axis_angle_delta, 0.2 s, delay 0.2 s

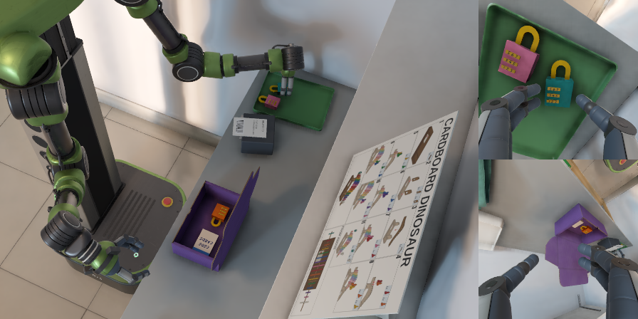R 404 -375 1023, 50 50 -71, -71 70 0, 59, tips 0 -39 145, 12 38 147, -12 38 146. L 485 505 819, 0 0 -100, -40 92 0, 54, tips 0 36 146, 12 -35 147, -12 -34 147. Base. Camera 833 -811 2471, -19 49 -85, 91 41 4

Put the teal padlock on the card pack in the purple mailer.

right position: 0.0 0.0 0.0; rotation: 0.14 -0.99 -0.01 0.1; gripper: 6.0; thumb: 0.0 0.0 0.0; index: 0.0 0.0 0.0; middle: 0.0 0.1 0.0
left position: 0.0 0.0 -2.0; rotation: 0.18 -0.36 0.91 0.2; gripper: 5.3; thumb: 0.0 0.0 0.0; index: 0.0 0.0 0.0; middle: 0.0 0.0 0.0
base: 0.0 0.0 0.0
